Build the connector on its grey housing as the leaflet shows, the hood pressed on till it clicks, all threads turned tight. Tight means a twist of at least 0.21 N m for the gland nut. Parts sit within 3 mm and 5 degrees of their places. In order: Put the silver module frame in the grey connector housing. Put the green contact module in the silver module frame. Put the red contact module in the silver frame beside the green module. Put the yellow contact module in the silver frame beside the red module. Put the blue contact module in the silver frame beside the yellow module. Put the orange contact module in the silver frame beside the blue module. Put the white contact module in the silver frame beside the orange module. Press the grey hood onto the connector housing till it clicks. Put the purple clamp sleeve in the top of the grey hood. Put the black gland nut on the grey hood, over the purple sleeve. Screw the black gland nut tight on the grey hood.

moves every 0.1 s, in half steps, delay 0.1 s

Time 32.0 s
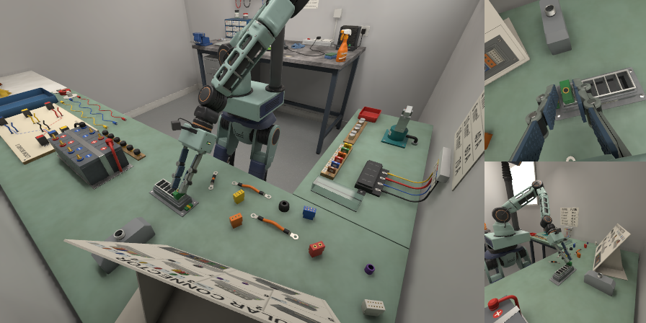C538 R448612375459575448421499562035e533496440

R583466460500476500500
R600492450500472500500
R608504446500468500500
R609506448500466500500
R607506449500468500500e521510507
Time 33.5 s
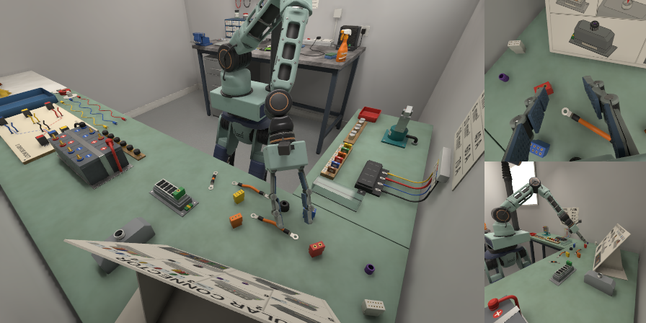C538 R531610335512576436402499480059e536498441

R552502475500484500500
R526500488
hold
R500500500499498498500
R500500500
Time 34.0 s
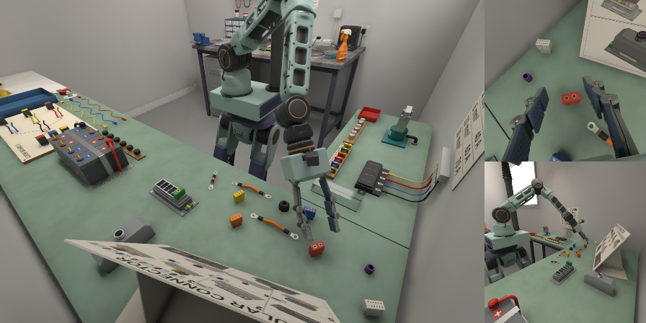C538 R541611330519576437405499470059e535499439

hold
R500502500
R498518501
R498536501
R498548501
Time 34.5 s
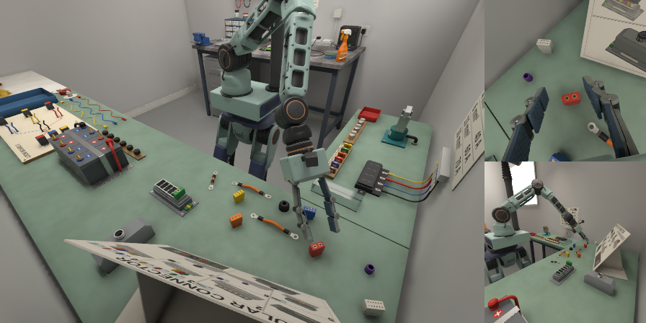C538 R541614330520576437405500470059e537502437

R500552500500502500500
R498548501e525540490
R498538501e522534493
R498522501e511520494
Re503506498
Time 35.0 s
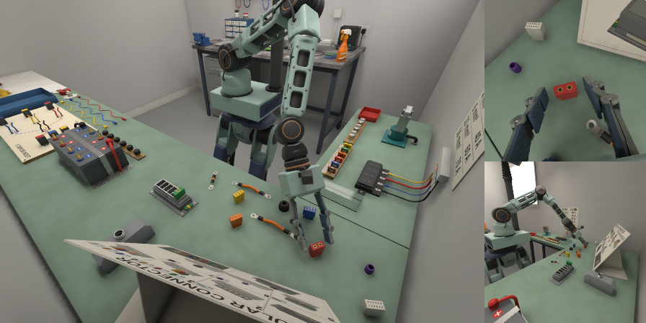C538 R541626331519576437404500470059e542511435

hold
hold
R500500500500500500464
hold
hold
